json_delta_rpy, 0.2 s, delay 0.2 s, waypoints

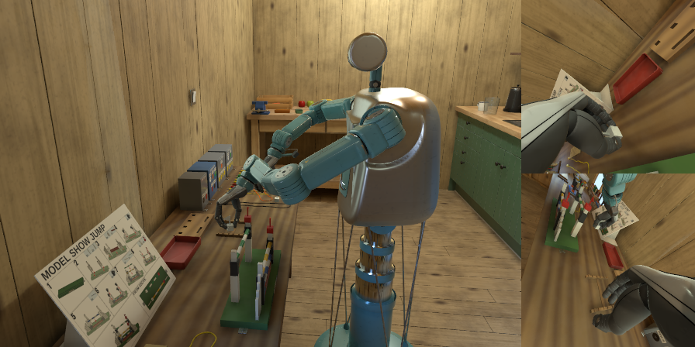R 442 -191 163, 0 0 -100, 71 71 0, 33, tips 15 23 124, 21 70 125, 4 71 126. L 528 149 144, -9 30 -95, -94 -34 -2, 17, tips 15 -29 124, 21 -61 126, 4 -61 125. Base. Camera 242 1380 725, 13 -94 -30, -99 -14 -1

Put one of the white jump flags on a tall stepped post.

{"right": {"position": {"x": 0.0, "y": 0.8, "z": 0.7}, "rotation": {"roll": 0.2, "pitch": -0.3, "yaw": -0.5}, "thumb": {"thumb_x": -0.3, "thumb_y": -0.8, "thumb_z": 0.0}, "index": {"index_x": 0.0, "index_y": 0.1, "index_z": 0.0}, "middle": {"middle_x": 0.0, "middle_y": 0.1, "middle_z": 0.0}}, "left": {"position": {"x": -11.2, "y": 102.3, "z": 43.8}, "rotation": {"roll": 0.7, "pitch": 0.1, "yaw": 27.2}, "grip": 0.03, "thumb": {"thumb_x": 1.2, "thumb_y": -15.7, "thumb_z": -4.8}, "index": {"index_x": 0.0, "index_y": 10.2, "index_z": -3.4}, "middle": {"middle_x": 0.2, "middle_y": 4.8, "middle_z": -1.9}}, "base": {"forward": 0.1, "left": 0.7, "turn_left": 0.0}}
